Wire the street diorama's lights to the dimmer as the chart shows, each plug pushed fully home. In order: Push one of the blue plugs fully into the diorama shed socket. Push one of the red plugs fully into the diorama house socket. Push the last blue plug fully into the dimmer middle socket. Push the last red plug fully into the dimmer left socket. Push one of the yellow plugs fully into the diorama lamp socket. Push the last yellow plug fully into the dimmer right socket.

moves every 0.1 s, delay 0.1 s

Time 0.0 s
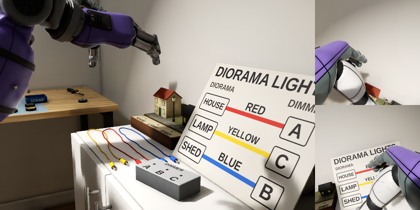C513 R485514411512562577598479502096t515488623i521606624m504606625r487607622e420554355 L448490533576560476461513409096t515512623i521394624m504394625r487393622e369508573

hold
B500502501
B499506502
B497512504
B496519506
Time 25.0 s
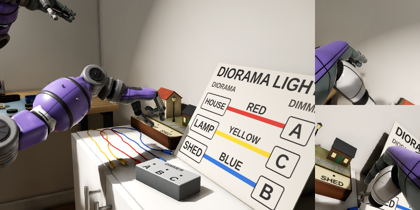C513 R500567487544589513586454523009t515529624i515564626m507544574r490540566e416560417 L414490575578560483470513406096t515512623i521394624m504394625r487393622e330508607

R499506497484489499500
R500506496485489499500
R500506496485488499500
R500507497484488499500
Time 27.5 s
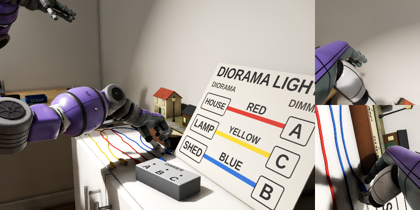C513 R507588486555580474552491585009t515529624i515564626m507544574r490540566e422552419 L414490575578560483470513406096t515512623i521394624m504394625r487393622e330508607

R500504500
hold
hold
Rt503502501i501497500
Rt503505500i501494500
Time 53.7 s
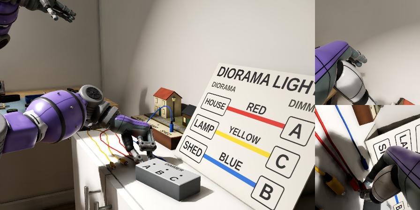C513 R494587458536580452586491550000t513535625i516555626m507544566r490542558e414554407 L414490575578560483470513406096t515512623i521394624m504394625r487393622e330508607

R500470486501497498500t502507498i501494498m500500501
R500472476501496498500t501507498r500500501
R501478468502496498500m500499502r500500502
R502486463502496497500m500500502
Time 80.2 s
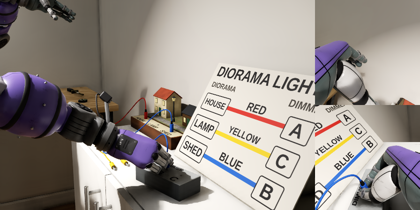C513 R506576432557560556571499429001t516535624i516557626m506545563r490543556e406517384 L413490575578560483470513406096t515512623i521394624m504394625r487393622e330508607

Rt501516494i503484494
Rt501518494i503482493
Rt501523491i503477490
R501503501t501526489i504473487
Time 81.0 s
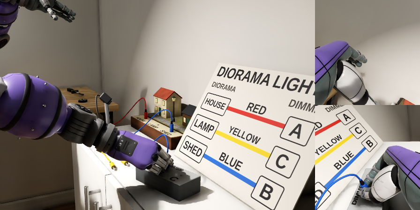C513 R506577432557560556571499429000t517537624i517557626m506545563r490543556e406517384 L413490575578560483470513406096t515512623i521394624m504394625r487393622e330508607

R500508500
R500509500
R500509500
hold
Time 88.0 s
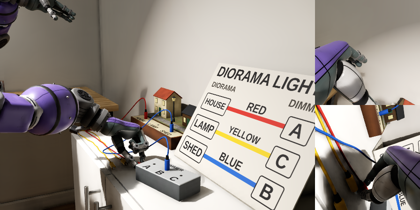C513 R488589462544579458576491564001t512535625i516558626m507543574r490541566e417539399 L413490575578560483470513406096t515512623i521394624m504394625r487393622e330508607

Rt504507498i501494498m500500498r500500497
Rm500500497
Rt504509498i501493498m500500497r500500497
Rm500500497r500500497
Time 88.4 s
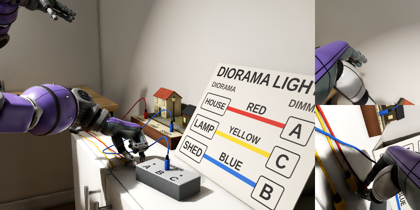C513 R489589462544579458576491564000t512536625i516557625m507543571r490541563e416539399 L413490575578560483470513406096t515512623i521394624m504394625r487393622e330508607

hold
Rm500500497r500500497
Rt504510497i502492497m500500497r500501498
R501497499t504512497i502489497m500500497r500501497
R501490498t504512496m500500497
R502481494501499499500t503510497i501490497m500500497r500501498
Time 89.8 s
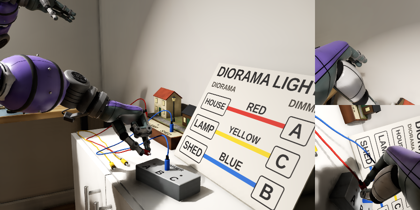C513 R493573442550579465571485569000t513536624i516558626m507544567r490541559e407516385 L413490575578560483470513406096t515512623i521394624m504394625r487393622e330508607

R503513483501499499500
R501514492t501506499
R501511497500499500500t501505499i501495499
R500506500t500502500i500498500
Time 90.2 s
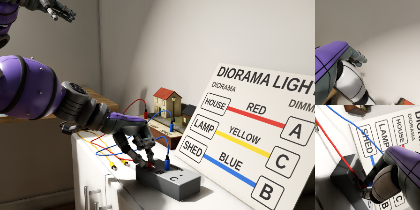C513 R495577433552579467569483571000t513536624i516558626m507544567r490542560e405512383 L414490575578560483470513406096t515512623i521394624m504394625r487393622e330508607

Rt500499500i500501500
hold
R500501500t501498499i500502499
Rt501497500i500503500
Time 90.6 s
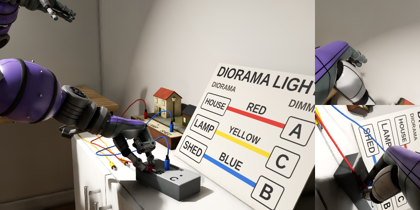C513 R495579433553579468568483571002t513534625i516559626m507544567r490542560e405513383 L413490575578560483470513406096t515512623i521394624m504394625r487393622e330508607

hold
Rt500498500m500500501r500500501
Rt501500500m500499503r500499503
Rm500498504r500499504
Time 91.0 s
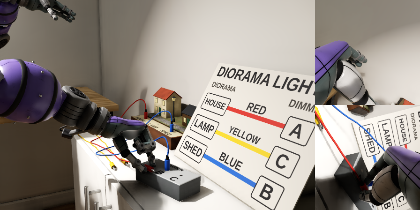C513 R495579433552579468568484571006t514532625i516562626m507544567r490542560e405513383 L414490575578560483470513406096t515512623i521394624m504394625r487393622e330508607

Rm500499504r500499504
Rr500500503
Ri500499500m499500502r500500502
R500500500500501500500m499501502
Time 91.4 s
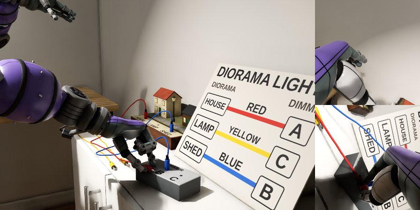C513 R495579433553579468568484571005t515532625i516562626m507543572r490540565e405513383 L414490575578560483470513406096t515512623i521394624m504394625r487393622e330508607

R501501501499507500500
R501502502499512500500
R500502502499509500500
hold
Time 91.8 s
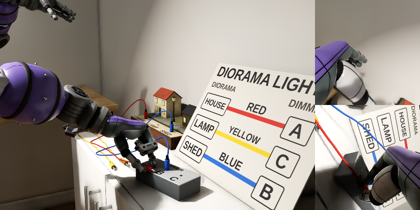C513 R495579433549578462576484563005t515532625i516561626m506543574r490540566e406516384 L413490575578560483470513406096t515512623i521394624m504394625r487393622e330508607

hold
Rt500504500i500496500
Rt500506500i500493500
Rt500506500
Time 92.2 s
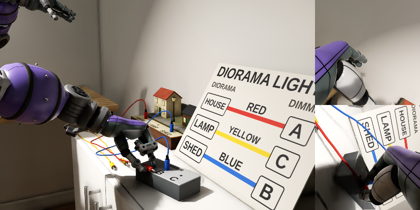C513 R495579434548578461576484563003t515534625i516561626m506544574r490540566e407517385 L413490575578560483470513406096t515512623i521394624m504394625r487393622e330508607

Rt501502500i501493499
Rt501505498i501491497
Rt501510496i502487495m500500497r500500497
Rt501512496i502487495
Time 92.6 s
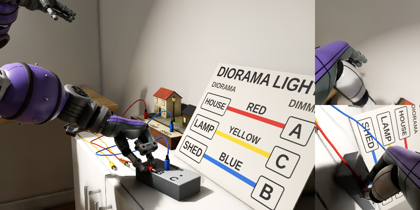C513 R495579434548578461576484563001t515535625i516558627m506544574r490540566e407517385 L413490575578560483470513406096t515512623i521394624m504394625r487393622e330508607

Ri502486495m500500497r500500497
Rm500500497r500500497
Rm500500497
Rm500500497r500500497
Rt502513496i503484495m500500497r500500497
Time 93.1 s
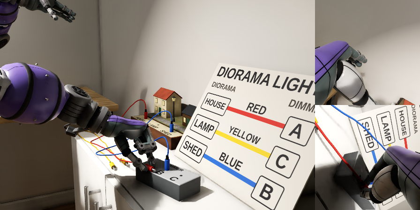C513 R495579433549578461576484563000t515536624i516558626m506544569r490540561e407517385 L413490575578560483470513406096t515512623i521394624m504394625r487393622e330508607

R500496499502502500500t502520493i504477491m500500497
R499490499505503500500t503522492i505475490m500500497r500501498
R499484499509505500500t502519493i502479491m500500497r500501498
R499482498513508500500t502513496i501485495m501500497
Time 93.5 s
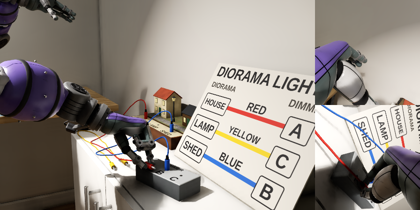C513 R495577433547580463578481559000t514537624i516557626m506544565r490541558e406515384 L414490575578560483470513406096t515512623i521394624m504394625r487393622e330508607

R499484497516510500500t502511497i502488496m500501498r500501499
R500486498517510500500
R500488498516509500500t503511496r499501499
R500489498515509500500t503512496
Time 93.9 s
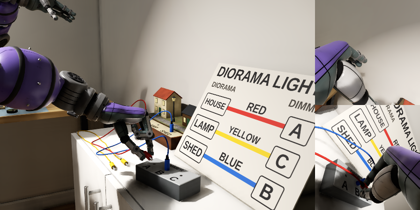C513 R494571433543587476585470542000t514536625i516557626m506545563r490542556e404510383 L414490575578560483470513406096t515512623i521394624m504394625r487393622e330508607

R499490498516509500500e493495496
R499492498516509500500
R500492498516509500500
R500494498516510500500
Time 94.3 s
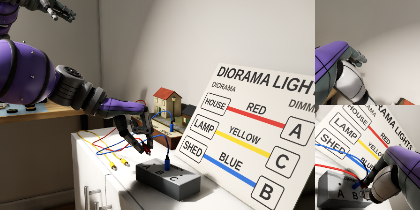C513 R494567433540591492590462522001t515536625i516557626m506545563r489543556e402507381 L414490575578560483470513406096t515512623i521394624m504394625r487393622e330509607

R500495499516510500500
R500495499516509500500
R500497499515509500500
R501497499515509500500
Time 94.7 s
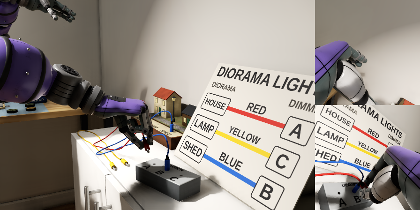C513 R494564433540591508592460500001t515536625i516557626m506545563r489543556e400506381 L414490575578560483470513406096t515512623i521394624m504394625r487393622e331508607

R501498499516510500500
R500499499516509500500
R500499499516509500500
R501499499516509500500
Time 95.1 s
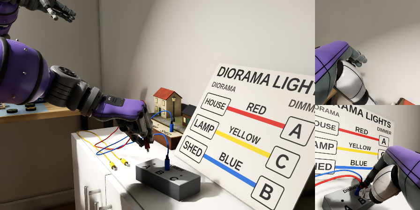C513 R494564433541588524590463479001t515536625i516557626m506545563r489543556e399505380 L414490575578560483470513406096t515512623i521394624m504394625r487393622e330508607

R501501500516510500500
R501502500516510500500
R501502501516510500500
R502502501516510500500
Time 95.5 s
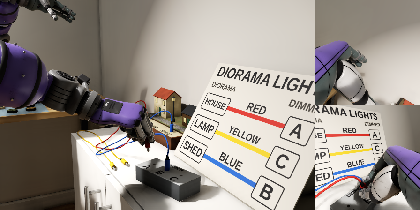C513 R495564433545581538586471458001t515536625i516557626m506545563r489543556e398506380 L414490575578560483470513406096t515512623i521394624m504394625r487393622e330508607

R502503501515509500500
R502504501516509500500
R502505502516509500500
R503506503516509500500
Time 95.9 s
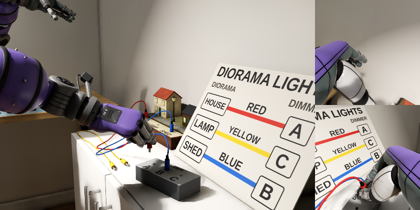C513 R496565434551571549579484441001t515536625i516557626m506545563r489543556e399508380 L414490575578560483470513406096t515512623i521394624m504394625r487393622e330508607

R503507503515509500500
R504508503514509500500
R503505503509506500500
hold
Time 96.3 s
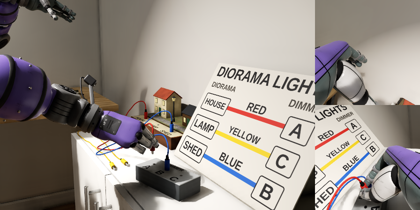C513 R498567436557560556571498430001t515536625i516557626m506545563r489543556e401510381 L414490575578560483470513406096t515512623i521394624m504394625r487393622e331508607

hold
hold
hold
R500507507501500500500
R500513513
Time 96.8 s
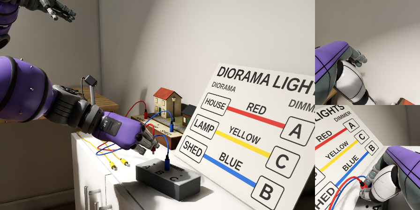C513 R498567436558559556570498429001t515536625i516557626m506545563r489543556e402511381 L414490575578560483470513406096t515512623i521394624m504394625r487393622e331508607

R501515511
R502513505
R502510502
R501508501
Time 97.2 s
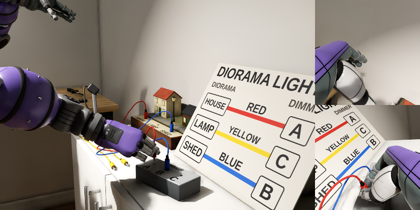C513 R498573440558559557570499429001t515536625i516557626m506545563r489543556e405515383 L414490575578560483470513406096t515512623i521394624m504394625r487393622e331508607

R500507500
R499506499
R499505499
R500505500
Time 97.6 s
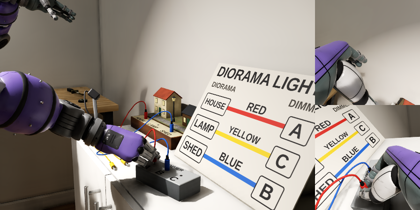C513 R498576440558558557570499429001t516536625i516557626m506545563r489543556e406516384 L413490575578560483470513406096t515512623i521394624m504394625r487393622e331508607

Rt500513496i502487495
R500503500t500515495i503485494
Rt500517494i503483493
Rt500520493i503481493
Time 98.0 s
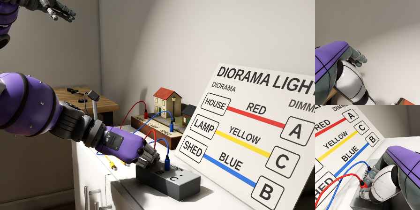C513 R498576440558558557570499429000t516536625i516557626m506545563r489543556e406517384 L413490575578560483470513406096t515512623i521394624m504394625r487393622e331508607

Rt500522492i503479492
Rt501523491i504477490
hold
hold
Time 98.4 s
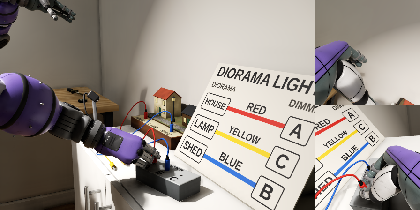C513 R498577440558558557570499429000t516536625i520557627m506545563r489543556e406517384 L413490575578560483470513406096t515512623i521394624m504394625r487393622e330509607

hold
R501502500t502525490i502474488
R501503500t502527488i503472486
R501505500t502528488
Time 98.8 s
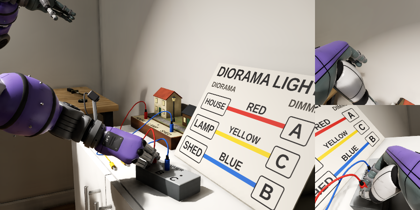C513 R498577440558558557570499429000t516536625i518557626m506545563r489543556e406517384 L413490575578560483470513406096t515512623i521394624m504394625r487393622e330508607

R500507500
R500508500
R500509500
R500508501
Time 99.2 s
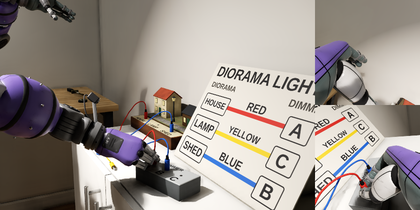C513 R498578440558558557570499429000t516536625i516557626m506545563r489543556e406517384 L413490575578560483470513406096t515512623i521394624m504394625r487393622e331508607

R500508500
hold
hold
R500504500
R499501500t501521492i504479491
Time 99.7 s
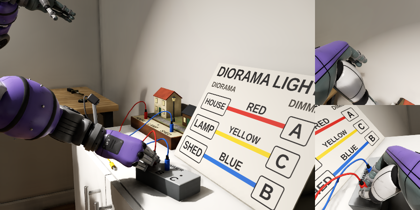C513 R498578440559558557570499429000t517536625i516556626m506545563r489543556e406518384 L413490575578560483470513406096t515512623i521394624m504394625r487393622e330508607

R500501501t500507498i501492498
R500501500t500499500i501500500
Ri500501500
Rt501498500i500501500
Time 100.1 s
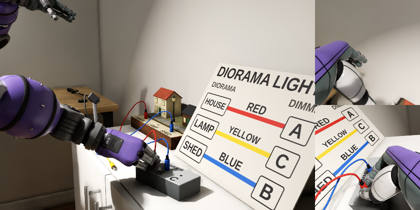C513 R498578440558558557570499429001t516535625i516558627m506545563r489543556e406517384 L413490575578560483470513406096t515512623i521394624m504394625r487393622e331509607

Rt500498500i499502500
Rt500495500i499506499m500500502r500499502
Rt499494499i499507498m500501504r500499505
Rt499497499i500505499m500499506
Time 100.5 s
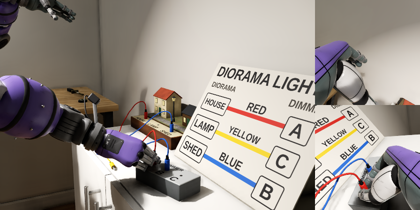C513 R498578440558559557570499429005t517532625i516560626m506545563r489542556e406517384 L414490575578560483470513406096t515512623i521394624m504394625r487393622e331508607

Ri500501500m500497506r501499506
R499499500m500498505r501499505
R494495497m500500505r501499505
R489490493499499500500
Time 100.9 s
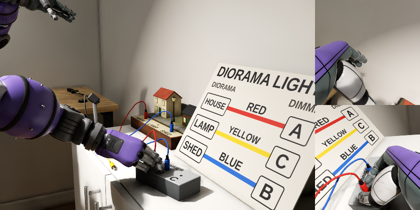C513 R498578440558559557570499429009t516529624i515565626m506543570r490541563e406517384 L414490575578560483470513406096t515512623i521394624m504394625r487393622e331508607

R487487493494496501500
R487487497488493501500m500500501
R487488501485492502500
R488490503484491502500
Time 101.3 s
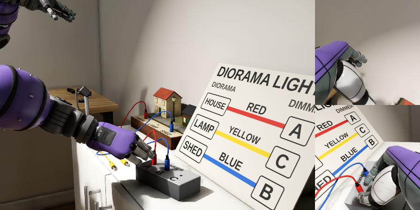C513 R493573438555564554574493433010t516529624i516564626m506544574r491540566e402512381 L413490575578560483470513406096t515512623i521394624m504394625r487393622e331508607

R489491505484490502500
R490492507484491502500
R491492509484491502500
R491494510484491502500
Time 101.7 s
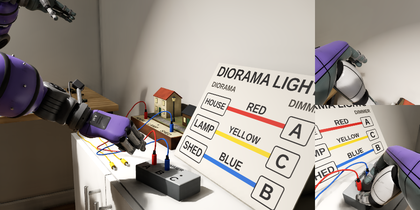C513 R488570439547577544582481446009t516529624i516564626m506543574r491540566e400508380 L414490575578560483470513406096t515512623i521394624m504394625r487393622e331508607

R491495511484491502500
R492496512484491502500
R493497513484490502500
R493497513484490502500
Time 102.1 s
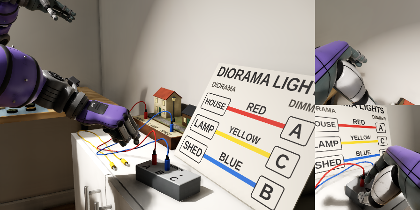C513 R484568443540587530589472463009t516529624i516564626m506543574r491540566e401508381 L413490575578560483470513406096t515512623i521394624m504394625r487393622e331508607

R493498514484491502500
R493499514484491502500
R494500515484491502500
R495500515483491502500
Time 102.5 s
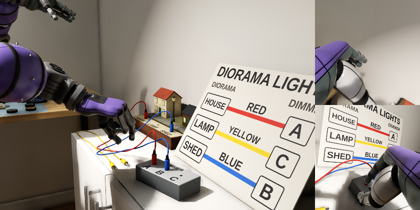C513 R480567448534593513593468483009t516529624i516564626m506543574r491540566e404511382 L414490575578560483470513406096t515512623i521394624m504394625r487393622e331508607

R495501516483491502500
R495502515484491502500
R496504515485491502500
R496505515484491502500e515515514
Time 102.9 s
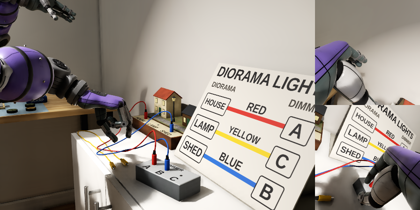C513 R478568454531595495595469503009t516529624i516564626m506543574r491540566e409518386 L414490575578560483470513406096t515512623i521394624m504394625r487393622e331508607

R497505515484491501500
R498506515484491501500
R498509514484491502500
R499509514484491502500
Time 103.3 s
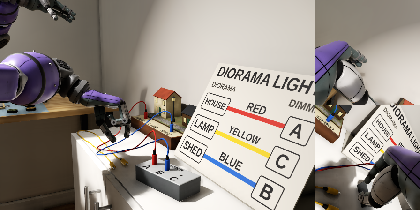C513 R476570460531592477594474523009t516529624i516564626m506543574r491540566e415525393 L414490575578560483470513406096t515512623i521394624m504394625r487393622e330508607

R500511513483491502500
R501513512483491502500
R504516511485491502500
R505519510486492502500
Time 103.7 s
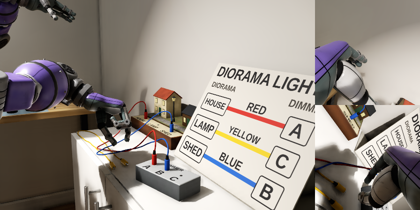C513 R476574464533585459590484541009t516529624i516564626m506543574r491540566e420531400 L414490575578560483470513405096t515512623i521394624m504394625r487393622e330508607

R503513506491495501500
hold
hold
hold
